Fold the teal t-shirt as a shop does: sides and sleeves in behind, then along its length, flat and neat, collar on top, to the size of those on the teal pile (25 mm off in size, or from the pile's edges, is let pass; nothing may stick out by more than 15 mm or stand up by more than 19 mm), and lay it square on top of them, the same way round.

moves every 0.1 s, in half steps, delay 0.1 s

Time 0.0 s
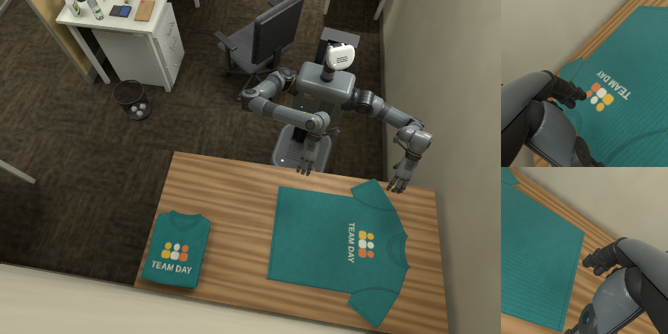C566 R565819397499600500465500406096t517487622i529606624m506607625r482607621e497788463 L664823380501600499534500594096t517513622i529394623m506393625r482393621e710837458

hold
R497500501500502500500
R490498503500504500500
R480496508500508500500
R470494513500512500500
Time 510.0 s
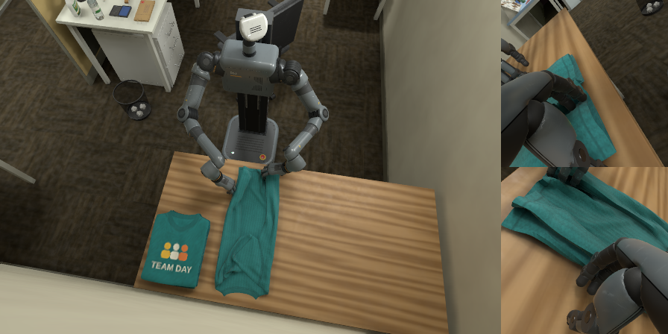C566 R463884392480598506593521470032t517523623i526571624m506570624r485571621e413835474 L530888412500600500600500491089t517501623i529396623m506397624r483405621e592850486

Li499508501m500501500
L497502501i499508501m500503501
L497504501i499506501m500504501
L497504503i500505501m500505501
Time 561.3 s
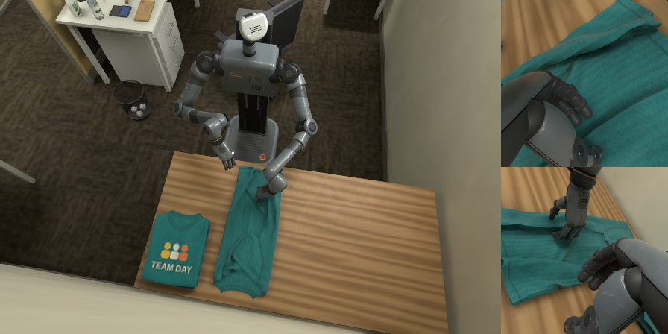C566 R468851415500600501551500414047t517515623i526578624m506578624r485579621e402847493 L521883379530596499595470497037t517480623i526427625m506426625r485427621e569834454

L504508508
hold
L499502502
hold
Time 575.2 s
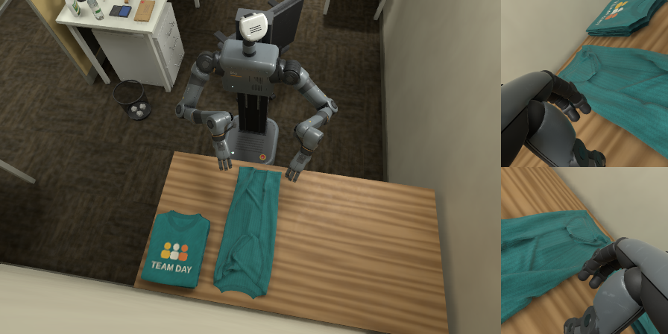C566 R467843410502599490521490403052t517513623i527581624m506581624r484581621e406848490 L550843396495599491553511584052t517487624i527420625m506419624r484419621e602842490

R503504491500492500500r500495500
R506508483500486500500i500496500m500495500r500496500
R511514474502480501500t501506500i500496500m500499500
R516520467502472501500t500501500i500499500m500499500
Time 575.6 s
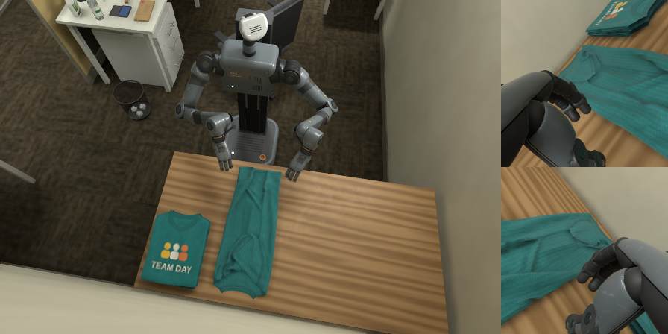C566 R468844408503600490527490404041t517518623i526576624m506576624r485576621e405847490 L550843396495599491553511584052t517487624i527420625m506419624r484419621e602842490

R518524462502466501500t500505500i500497500m500498500
R518526460502466501500t500498500i500501500m500499500
R518526460502466501500
R518524460502466501500i500501500
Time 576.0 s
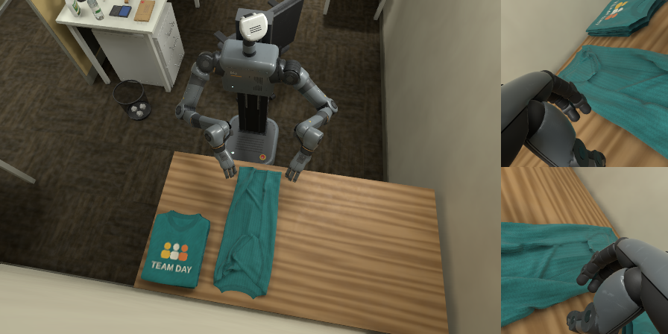C566 R471849400503600493548493413035t517522623i526573624m506574624r485575621e407844486 L550843396495599491553511584052t517487624i527420625m506419624r484419621e602842490

R516524461502468501500
R516526466500470500500
R516526467500472500500
R513524469502474501500
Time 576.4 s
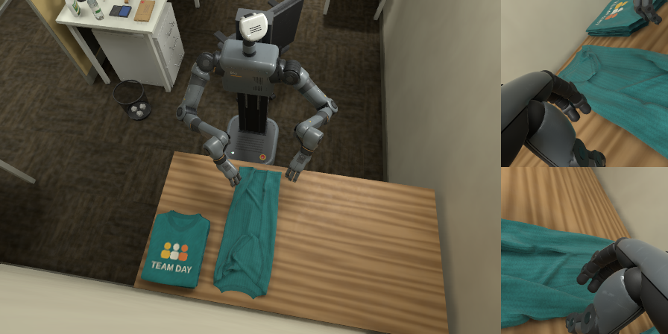C566 R475855392504600496568495427039t517519623i526574624m506574624r485575621e410840480 L550843396495599491553511584052t517487624i527420625m506419624r484419621e602842490

R515524469502474501500
R514526471500474500500
R511526474500476500500
R511524476499480502500
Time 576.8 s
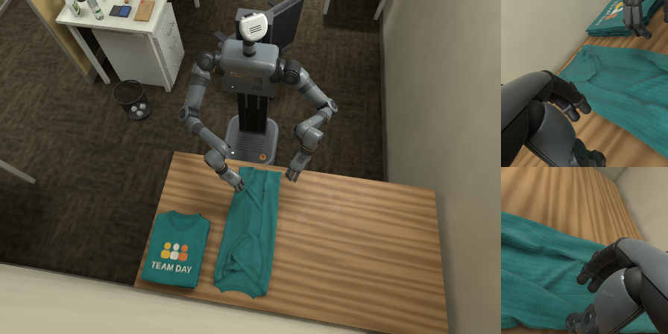C566 R478861385503600498582496442039t517519623i526574624m506574624r485575621e415836474 L550843396495599491553511584052t517487624i527420625m506419624r484419621e602842490

R510522478499482502500
R509522480499482502500
R507524481500482500500
R506524483500484500500
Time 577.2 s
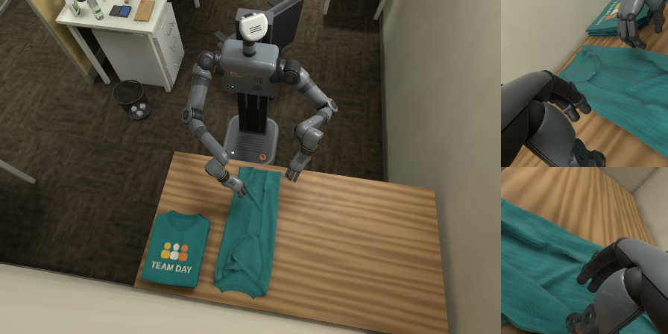C566 R480866380502600499589497455039t517519623i526574624m506574624r485575621e421832469 L550843396495599491553511584052t517487624i527420625m506419624r484419621e602842490

R507524486500488500500
R504524489499490502500
R503524491499490502500
R503522492500492500500
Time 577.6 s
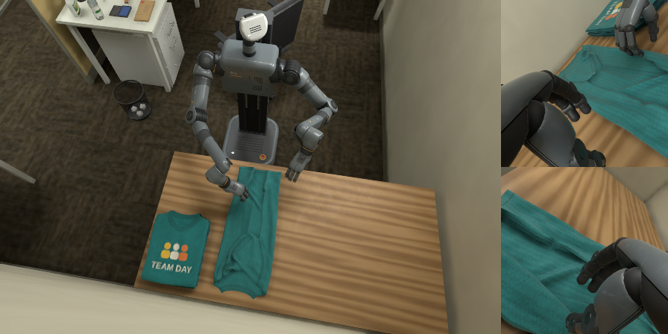C566 R482872377502600499594498465039t517519623i526574624m506574624r485575621e427828466 L550843396495599491553511584052t517487624i527420625m506419624r484419621e602842490

R499522496500494500500
R499524497500494500500
R499522497
R499520496498496499500
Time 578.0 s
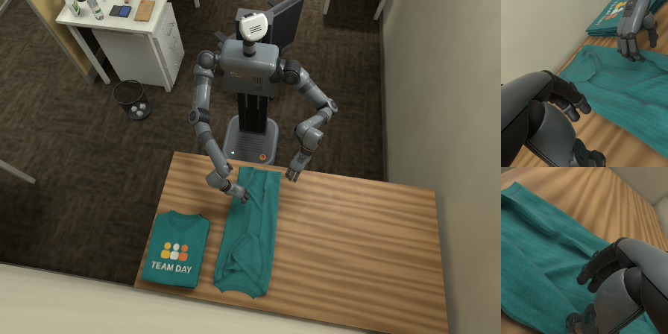C566 R482877376502600500595498470039t517519623i526574624m506574624r485575621e431827465 L550843396495599491553511584052t517487624i527420625m506419624r484419621e602842490

R499520497
R500518500500498500500
R500516500
R501508498
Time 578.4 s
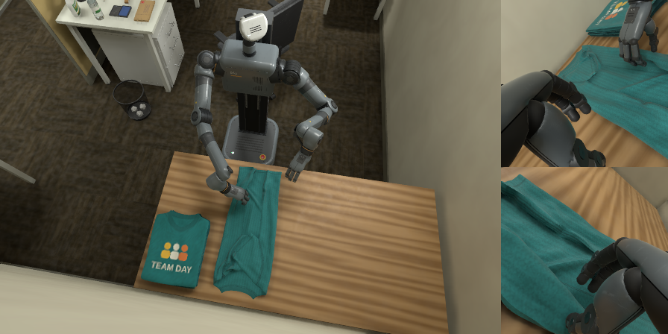C566 R482881375502600499596498472039t517519623i526574624m506574624r485575621e433826464 L550843396495599491553511584052t517487624i527420625m506419624r484419621e602842490

R500506500
hold
hold
hold
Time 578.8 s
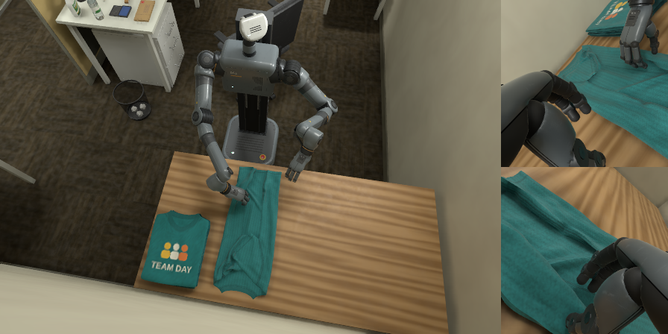C566 R482883375502600499596498472039t517519623i526574624m506574624r485575621e434826464 L550843396495599491553511584052t517487624i527420625m506419624r484419621e602842490

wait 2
R498502499
R498506499
R499508502
R499510502
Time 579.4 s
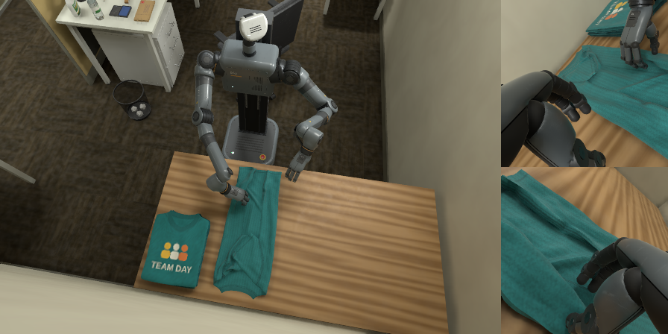C566 R482884375502600499596498472039t517519623i526574624m506574624r485575621e435826464 L550843396495599491553511584052t517487624i527420625m506419624r484419621e602842490

R497510501
R498510499
R500508500
R500508500
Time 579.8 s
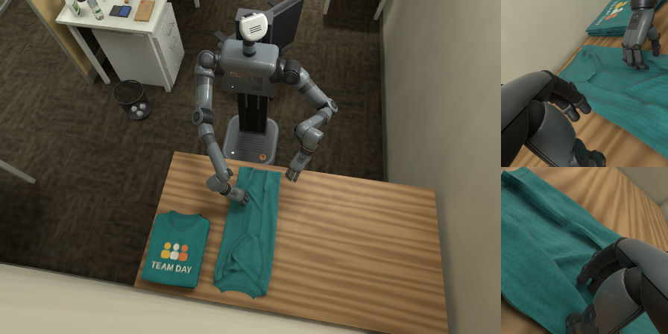C566 R481886375502600499596498472039t517519623i526574624m506574624r485575621e435827464 L550843396495599491553511584052t517487624i527420625m506419624r484419621e602842490

R497508501
R497508501
R497508501
R498510499
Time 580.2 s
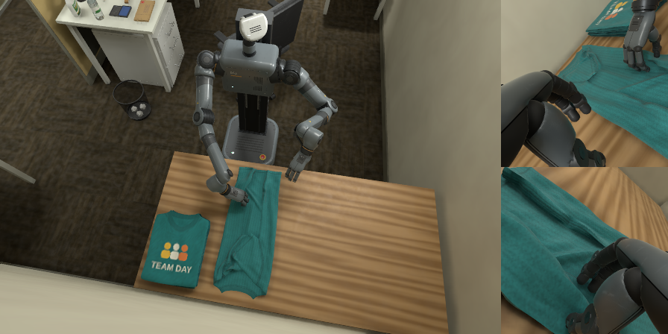C566 R481888375502600499596498472039t517519623i526574624m506574624r485575621e436827464 L550843396495599491553511584052t517487624i527420625m506419624r484419621e602842490

hold
R500500500
hold
hold
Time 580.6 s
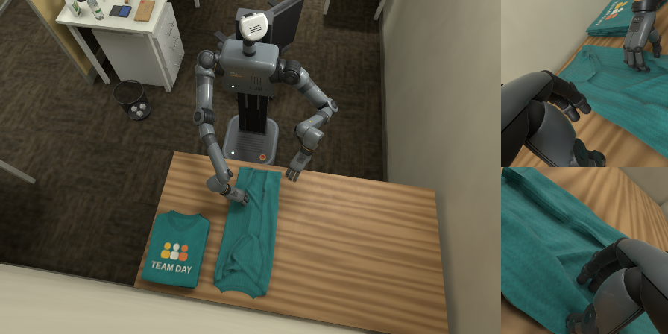C566 R481888375502600499596498472039t517519623i526574624m506574624r485575621e436826464 L550843396495599491553511584052t517487624i527420625m506419624r484419621e602842490

Rt499500501m500500501
hold
hold
hold
R500502500t500493499i501506500m500507500r499506500
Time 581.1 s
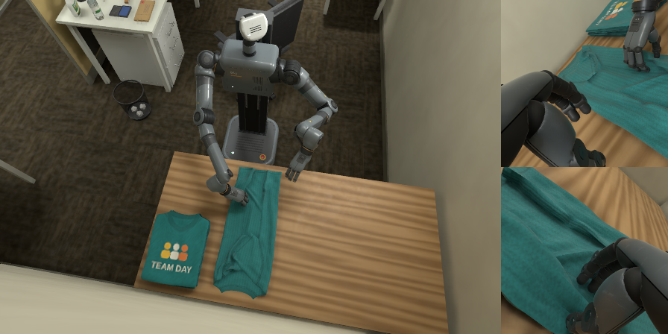C566 R481888375502600499596498472038t517519624i526574624m506574625r485575621e436827464 L550843396495599491553511584052t517487624i527420625m506419624r484419621e602842490

R502504501501500498500t500487499i501510500m500513500r499510500
R506504500t500486499m500513499
R507504498t500489499i501506500m500511499
R507504498
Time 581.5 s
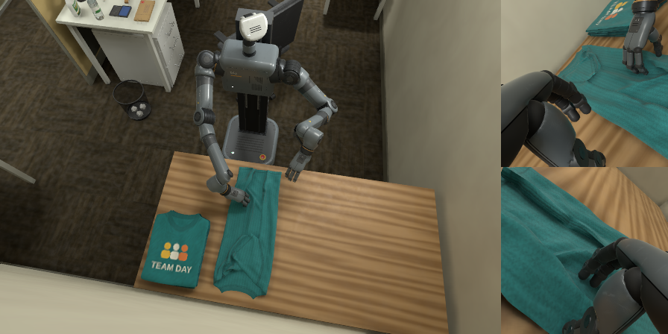C566 R482888375503600499596497472060t517508623i527583624m506585624r484584621e437826464 L550843396495599491553511584052t517487624i527420625m506419624r484419621e602842490

R506504500t500496500i500502500m500504500
R504502499499500497500t500502501i500499501m500501501r500497500
R504504499t501513501i500494500m500497501r500496500
Rt501524499i499488499m500493500
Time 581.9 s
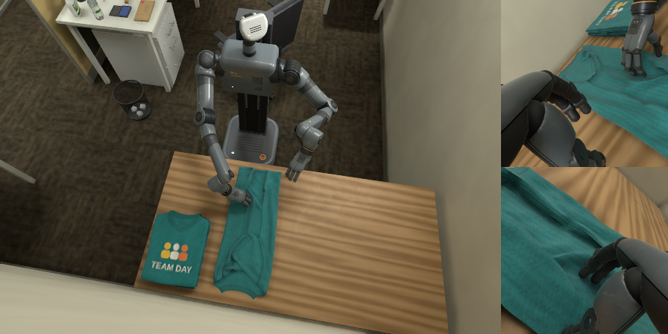C566 R483888375503600499596496472067t516504623i527584625m506589624r484583621e438826464 L550843396495599491553511584052t517487624i527420625m506419624r484419621e602842490

Rt502532496i499485498m500491499
R502506501t502523496i499488498m500491499r500496500
Rt501510498i499492499m500491499r501491500
Rt500498501i500497500m500493500r501490500
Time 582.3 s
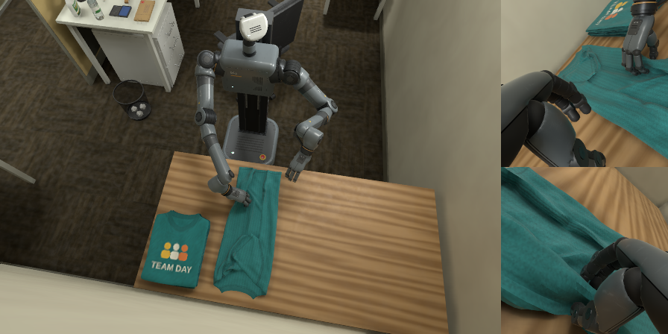C566 R484889375504600499596496473024t518534620i526569623m506579623r485579621e438826464 L550843396495599491553511584052t517487624i527420625m506419624r484419621e602842490

Rt499494502i500499501m500495501r501491500
Rt499494502
Rm500497500r500496500
Rr500497500
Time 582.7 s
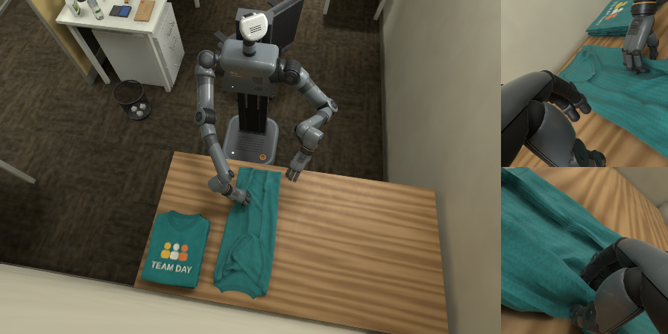C566 R484888375504600499596496473025t517529622i525567624m506574624r486568621e438826464 L550843396495599491553511584052t517487624i527420625m506419624r484419621e602842490

Rt500497501m500498500r500497500
Rr500499500
R497502501501500498500t500496501i500502501m500498501r500502500
R496502501499500496500t500495501i500503501r500505500
R496502501498500493500t500495501i500503500m500498500
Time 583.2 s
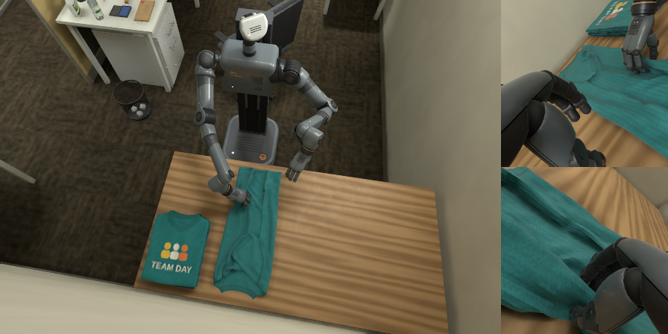C566 R484888375504600499596495473026t517528623i525568624m506573624r486566621e438826464 L550843396495599491553511584052t517487624i527420625m506419624r484419621e602842490

R494502500497500490500t500494501i500502500
R493502502497500490500
R493502502499500491500t499494501
R493502502498500493500t499494501
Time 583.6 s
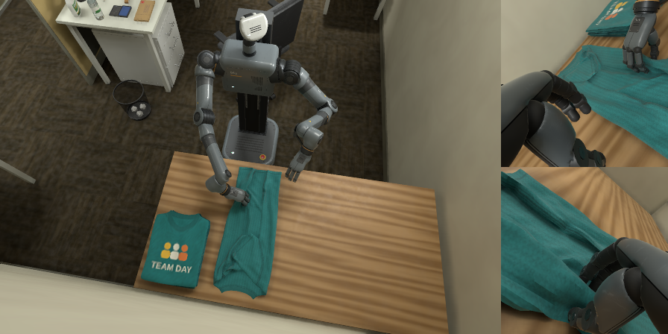C566 R483888375510599497596489473029t517526623i526571625m506571625r485570621e436828465 L550843396495599491553511584052t517487624i527420625m506419624r484419621e602842490

R489504502498500495500t499494501
R482504502499500496500
R480504503t499494500
R484506503501500498500
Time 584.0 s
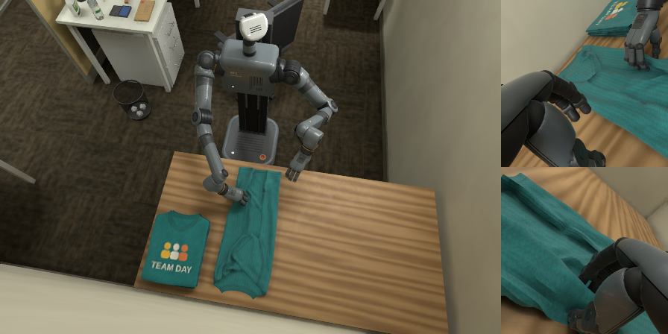C566 R481887375514599496595485473031t517524624i526571625m506571624r485570621e433830466 L550843396495599491553511584052t517487624i527420625m506419624r484419621e602842490

R489506502501500498500
Rt500495501
hold
Rt500500501i500498500m500499500r500496500
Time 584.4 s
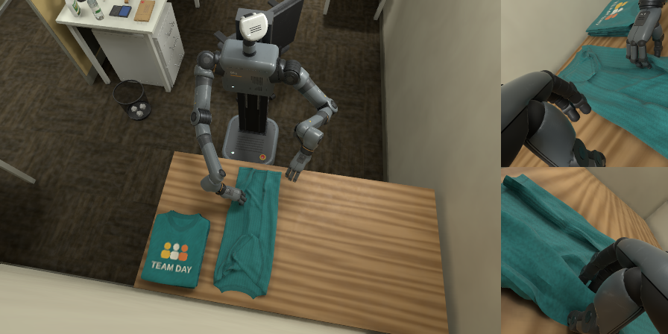C566 R479888376515599496595484473032t516522623i526571625m506571624r485570621e431831466 L550843396495599491553511584052t517487624i527420625m506419624r484419621e602842490

Rt501506499i500496499m500498499r501494500
Rt501507499i500495499m500497500
Rt501504500r500497500
Rt500501500i500499500r500498500
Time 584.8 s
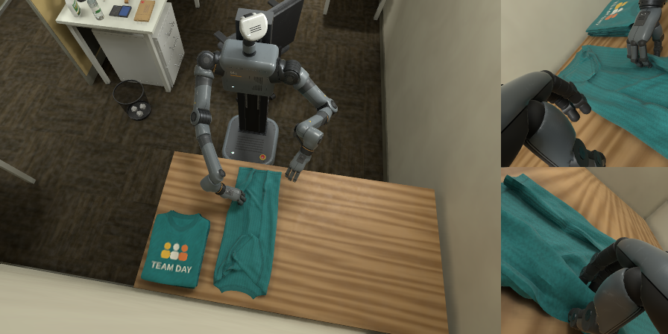C566 R479888376515599496595484473025t517527623i525567624m506569624r486565621e431831466 L550843396495599491553511584052t517487624i527420625m506419624r484419621e602842490

Rt500499500r500498500
Rm500499500r500498500
R500502500500500500500t500498501
R500500500501500504500
R500500500502500511500
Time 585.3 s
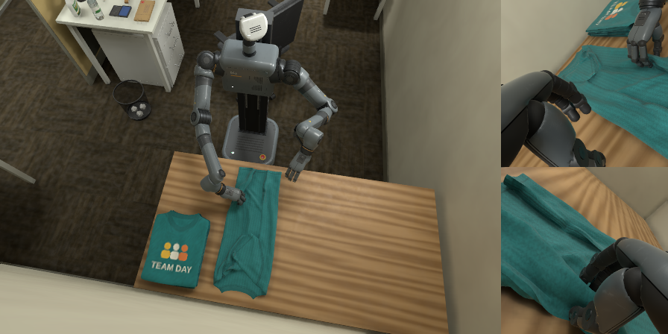C566 R479888376515599496595485473023t517528623i525567624m506567624r486562621e431831466 L550843396495599491553511584052t517487624i527420625m506419624r484419621e602842490

R502496501506500519500r500499500
R504492499508500526500
R504490499508500531500
R504490499510500531500m500499500
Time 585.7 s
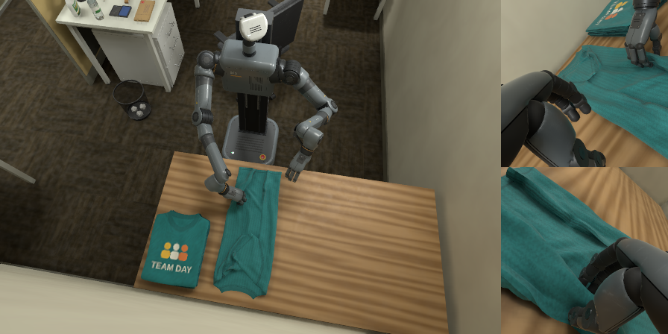C566 R479887376499600500596501473024t517526624i525567624m506567624r486561621e434828465 L550843396495599491553511584052t517487624i527420625m506419624r484419621e602842490

R503488499508500531500
R509494503509498529500
R504490501508500526500i500499501r500499500e578428489
R498486499502502518500e530450487
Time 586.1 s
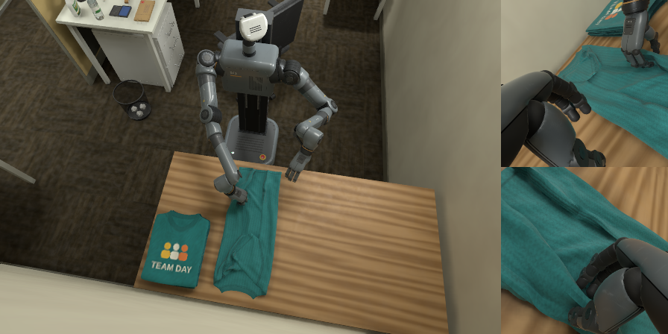C566 R480886377477597508594524475024t517526624i525567624m506566624r486561621e447818461 L550843396495599491553510584052t517487624i527420625m506419624r484419621e602842490

R491488497499502510500i500499500e496480492
R497500503501500503500t500501500i500499500m500499500r500499500e496498499
Rt500496500i500505500m500505500r499509499e500502500
Rm500505500
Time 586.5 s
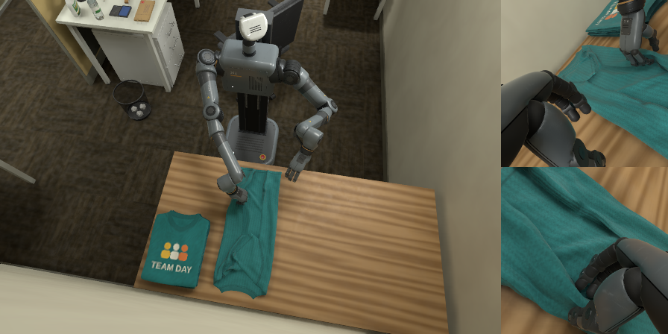C566 R478884376470595508592531474023t517527624i525566625m506566624r486560621e451811460 L550843396495599491553510584052t517487624i527420625m506419624r484419621e602842490

R502500501t500497500r499509500
hold
hold
R500498500t500498500i500502500m500501500r500502500
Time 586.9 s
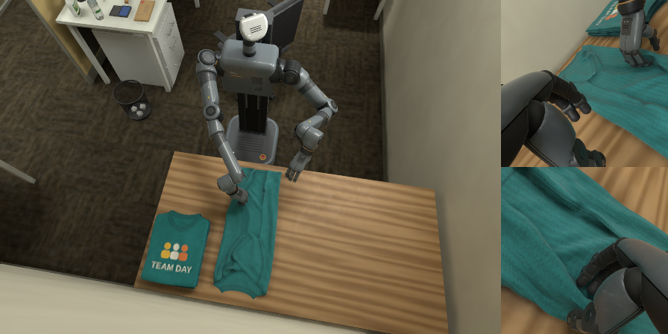C566 R479884376471595508592531474031t517523624i526571625m506571624r485571621e450811460 L550843396495599491553511584052t517487624i527420625m506419624r484419621e602842490

R502496501499500497500t500493500i501507500m500507500r499507500
R506492502498500495500t500492500i501507500m500507500r499507500
R507490505498500493500
R511486504499500491500m500502500r500502500
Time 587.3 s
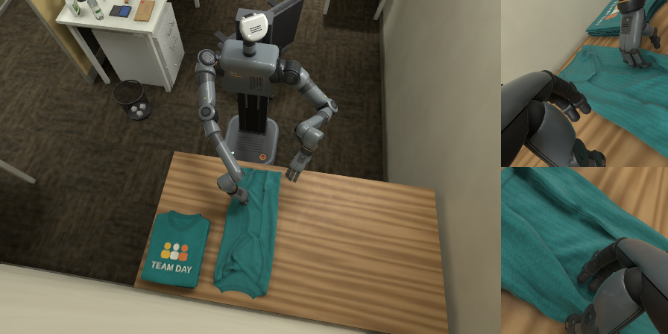C566 R480883377473596507592528474044t517517624i526577625m506577624r485577621e444812459 L550843396495599491553511584052t517487624i527420625m506419624r484419621e602842490

R514484507498500489500
R513488511496500488500
R509492512496500488500
R508496513498500489500
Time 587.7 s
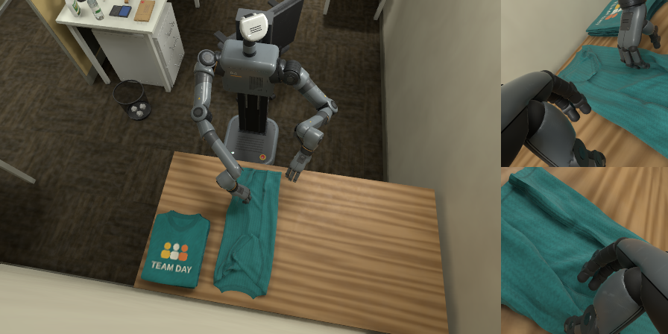C566 R483880378481598505594520473047t517515624i526578625m506578624r485578621e435814459 L550843396495599491553511584052t517487624i527420625m506419624r484419621e602842490

R509498518498502487500
R508500520496502486500
R505500523496502488500
R505502523498504489500
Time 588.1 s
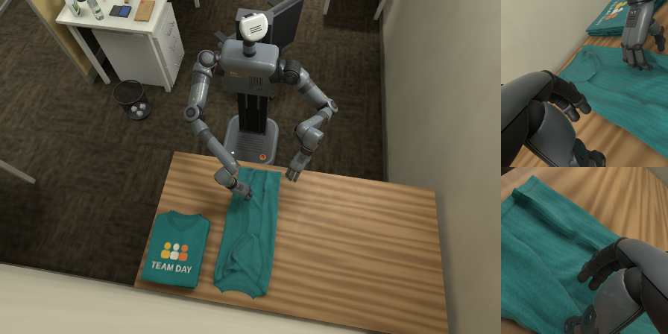C566 R485880382490599503595510472047t517515624i526578625m506578624r485578621e425817462 L550843396495599491553511584052t517487624i527420625m506419624r484419621e602842490

R503504520498504489500
R503508516497504490500
R503512510498504493500
R500518506499504496500
